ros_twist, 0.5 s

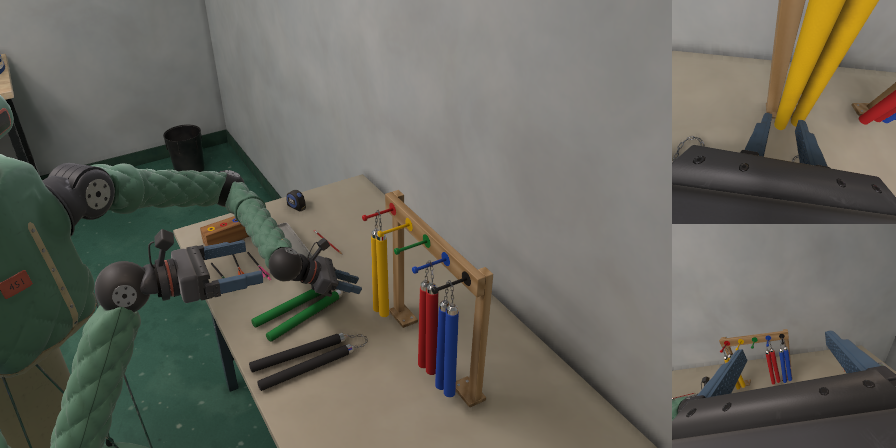R 757 39 603, 65 76 -7, 76 -64 13, 110. L 688 545 147, 69 53 -49, 61 -79 0, 34. Camera 1360 -663 1288, -42 71 -56, 88 48 -6

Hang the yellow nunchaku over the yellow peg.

right_twist: {linear: {x: 0.001, y: 0.000, z: 0.000}, angular: {x: 0.00, y: 0.00, z: 0.00}}
right_gripper: {position: 0.110}
left_twist: {linear: {x: 0.060, y: 0.045, z: -0.004}, angular: {x: 0.02, y: 0.01, z: 0.00}}
left_gripper: {position: 0.034}
